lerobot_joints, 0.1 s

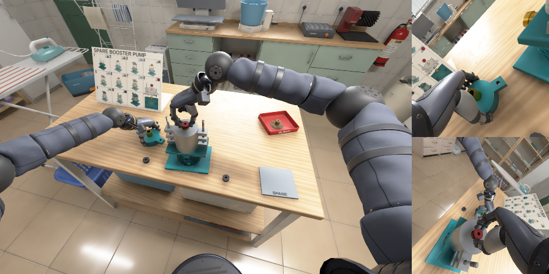R joints 88 27 -82 92 93 -60 -8, 540 18 209, 0 0 -100, 31 95 0, 18, tips 13 28 124, 24 62 125, 7 62 126, -10 40 61, -21 39 55. L joints 75 38 -93 71 82 -38 1, 666 192 21, 0 0 -100, -83 56 0, 83, tips 15 0 124, 21 -97 125, 4 -98 125, -13 -94 122, -28 -93 108. Torso joints 755. Base. Head -6 48. Camera 129 -9 585, 67 -7 -74, -11 -99 0
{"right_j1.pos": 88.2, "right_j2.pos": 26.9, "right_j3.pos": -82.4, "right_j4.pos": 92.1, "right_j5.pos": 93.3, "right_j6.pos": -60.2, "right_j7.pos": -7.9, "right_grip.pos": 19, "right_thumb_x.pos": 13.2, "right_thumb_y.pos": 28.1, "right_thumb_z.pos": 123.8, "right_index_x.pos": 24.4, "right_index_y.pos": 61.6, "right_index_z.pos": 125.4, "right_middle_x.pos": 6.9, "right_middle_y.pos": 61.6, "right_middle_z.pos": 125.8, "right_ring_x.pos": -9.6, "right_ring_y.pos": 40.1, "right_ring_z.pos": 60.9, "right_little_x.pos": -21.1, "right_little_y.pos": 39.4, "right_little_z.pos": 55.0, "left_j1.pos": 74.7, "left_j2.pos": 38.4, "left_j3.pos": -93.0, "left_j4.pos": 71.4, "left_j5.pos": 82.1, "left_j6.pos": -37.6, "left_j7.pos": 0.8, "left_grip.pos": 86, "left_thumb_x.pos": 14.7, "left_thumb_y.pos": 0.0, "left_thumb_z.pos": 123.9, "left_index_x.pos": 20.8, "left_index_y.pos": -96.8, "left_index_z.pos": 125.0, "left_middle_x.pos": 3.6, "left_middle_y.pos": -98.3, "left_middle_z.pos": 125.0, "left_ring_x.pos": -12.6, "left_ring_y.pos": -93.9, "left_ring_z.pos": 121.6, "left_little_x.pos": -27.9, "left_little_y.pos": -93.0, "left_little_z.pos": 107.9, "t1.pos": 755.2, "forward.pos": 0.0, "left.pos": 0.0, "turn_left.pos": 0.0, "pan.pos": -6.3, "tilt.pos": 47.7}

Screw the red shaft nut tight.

{"right_j1.pos": 89.9, "right_j2.pos": 27.7, "right_j3.pos": -85.1, "right_j4.pos": 100.1, "right_j5.pos": 75.7, "right_j6.pos": -60.8, "right_j7.pos": 25.3, "right_grip.pos": 4, "right_thumb_x.pos": 17.4, "right_thumb_y.pos": 48.7, "right_thumb_z.pos": 117.0, "right_index_x.pos": 22.1, "right_index_y.pos": 48.9, "right_index_z.pos": 121.3, "right_middle_x.pos": 6.0, "right_middle_y.pos": 48.3, "right_middle_z.pos": 120.4, "right_ring_x.pos": -9.6, "right_ring_y.pos": 40.2, "right_ring_z.pos": 58.8, "right_little_x.pos": -20.9, "right_little_y.pos": 40.4, "right_little_z.pos": 53.9, "left_j1.pos": 74.5, "left_j2.pos": 38.3, "left_j3.pos": -93.1, "left_j4.pos": 71.3, "left_j5.pos": 81.9, "left_j6.pos": -37.3, "left_j7.pos": 0.8, "left_grip.pos": 70, "left_thumb_x.pos": 15.2, "left_thumb_y.pos": -19.6, "left_thumb_z.pos": 124.0, "left_index_x.pos": 20.2, "left_index_y.pos": -86.3, "left_index_z.pos": 126.2, "left_middle_x.pos": 4.0, "left_middle_y.pos": -93.5, "left_middle_z.pos": 125.0, "left_ring_x.pos": -12.2, "left_ring_y.pos": -91.6, "left_ring_z.pos": 121.9, "left_little_x.pos": -27.9, "left_little_y.pos": -93.0, "left_little_z.pos": 108.2, "t1.pos": 757.0, "forward.pos": 0.0, "left.pos": 0.0, "turn_left.pos": 0.0, "pan.pos": -6.3, "tilt.pos": 47.6}
